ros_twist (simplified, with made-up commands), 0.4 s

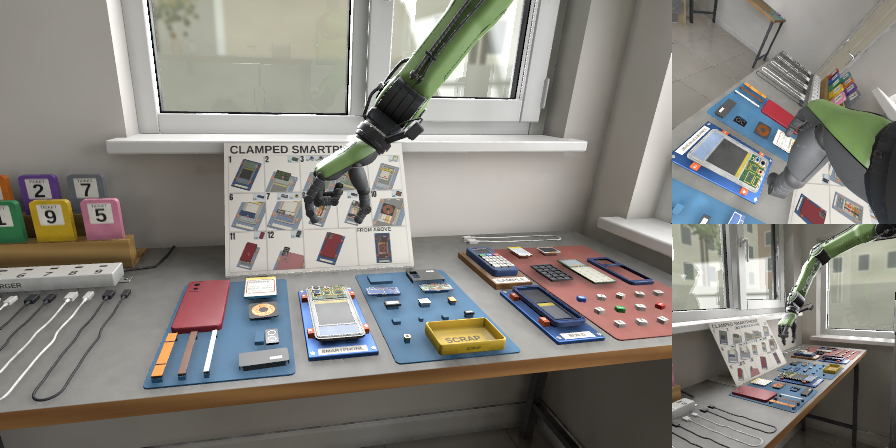R 271 -543 168, 2 0 -100, 100 0 2, 42, tips 15 7 121, 15 85 121, 6 44 74, -10 40 66. Base. Camera 383 94 375, -16 -93 -32, -99 17 2

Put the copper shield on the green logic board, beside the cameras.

twist: {linear: {x: -0.119, y: 0.017, z: -0.089}, angular: {x: 0.00, y: -0.04, z: 0.02}}
gripper: {position: 0.017}
thumb: {thumb_x: 0.003, thumb_y: 0.036, thumb_z: -0.023}
index: {index_x: 0.005, index_y: -0.041, index_z: -0.019}
middle: {middle_x: 0.000, middle_y: 0.000, middle_z: 0.000}
ring: {ring_x: 0.000, ring_y: 0.000, ring_z: 0.000}
cmd_vel: {linear: {x: 0.000, y: 0.000}, angular: {z: 0.000}}
